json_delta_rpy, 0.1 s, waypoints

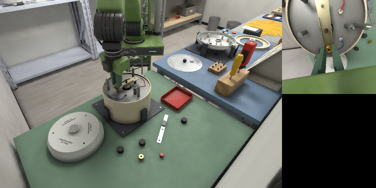R 793 -83 152, 0 0 -100, 71 71 0, 18. Base. Camera 1347 -14 585, -75 4 -66, 5 100 0

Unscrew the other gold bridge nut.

{"arm": {"position": {"x": 0.0, "y": -0.1, "z": 0.2}, "rotation": {"roll": 0.0, "pitch": 0.0, "yaw": 19.5}, "grip": 0.10}, "base": {"forward": -0.4, "left": 0.3, "turn_left": -0.1}}
